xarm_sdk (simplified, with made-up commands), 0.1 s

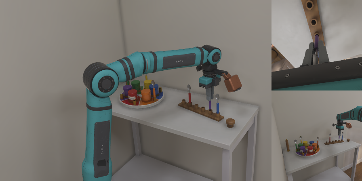R 325 -596 967, 0 0 -100, 59 -81 0, 10. Base. Camera -1040 -204 1690, 91 -2 -42, -7 -99 -11
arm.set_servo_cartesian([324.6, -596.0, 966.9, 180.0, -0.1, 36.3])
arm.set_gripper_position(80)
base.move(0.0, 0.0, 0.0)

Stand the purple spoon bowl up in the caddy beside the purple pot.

arm.set_servo_cartesian([340.1, -572.8, 997.3, 180.1, -0.1, 38.8])
arm.set_gripper_position(3)
